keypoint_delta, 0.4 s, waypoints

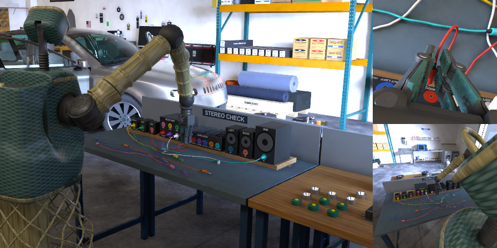R 5 641 2425, 0 100 -1, -70 1 71, 11. Camera 711, 0 22 98, 100 -1 0

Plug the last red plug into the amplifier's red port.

R500509501492500511507499494
